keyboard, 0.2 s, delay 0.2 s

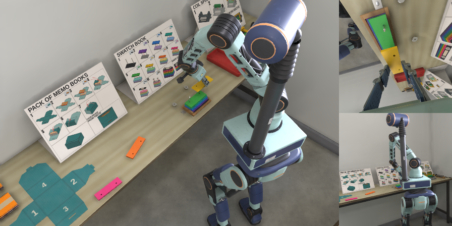R 163 1163 1221, 35 84 40, -73 -2 68, 41. Base. Camera 1292, -1 76 65, 100 1 0

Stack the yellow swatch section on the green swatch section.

> f2 s8 l1 x11
